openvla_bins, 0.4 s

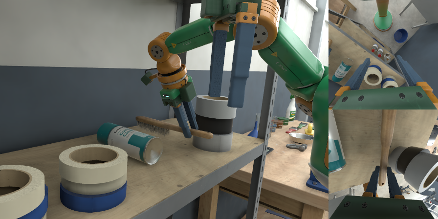R 68 52 691, 31 83 47, 60 -55 58, 21. L 84 -23 371, -7 98 19, 10 19 -98, 80. Camera 245, 7 -98 -19

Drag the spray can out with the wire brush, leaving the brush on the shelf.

105 97 135 131 83 120 0 128 128 128 128 128 128 255
